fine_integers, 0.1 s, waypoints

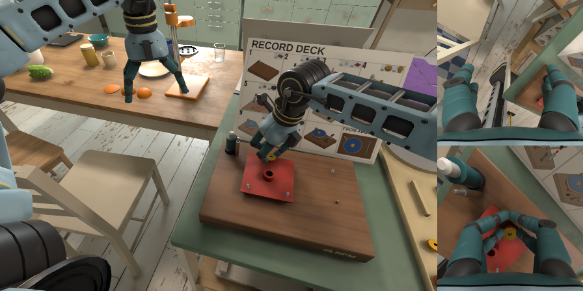R 519 96 83, 12 17 -98, 82 -57 0, 0, tips 19 -8 127, 19 5 126, -19 17 131, -19 -17 131. L 468 380 214, -1 1 -100, 71 -70 -1, 112, tips 19 66 131, 19 -66 131, -19 -66 131, -19 66 131. Base. Camera 127 38 492, 62 31 -72, 45 -89 0
51886,9566,8334,-26861,-14088,-2790,0,1859,-792,12728,1857,468,12588,-1857,1661,13069,-1857,-1727,13068,46845,37964,21418,-28931,-12066,57,11170,1859,6609,13105,1857,-6609,13103,-1857,-6613,13101,-1857,6610,13103,0,0,0

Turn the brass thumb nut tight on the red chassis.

52343,9028,8528,-29394,-8824,-3067,0,1859,-807,12775,1857,472,12599,-1857,297,12525,-1857,-352,12532,46834,37933,21434,-29101,-11920,34,11170,1859,6608,13105,1857,-6615,13100,-1857,-6614,13101,-1857,6610,13103,6,78,-3
